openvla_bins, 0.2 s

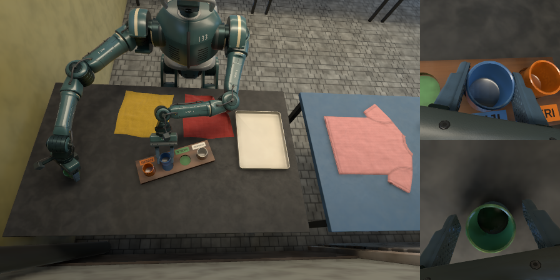R -609 144 938, -28 62 73, -80 -57 18, 74. L -197 90 951, 0 95 31, -99 3 -11, 47. Base. Camera 1796, 8 -41 -91

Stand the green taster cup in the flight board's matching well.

128 128 128 128 128 128 172 129 137 132 128 128 128 103 128 128 128
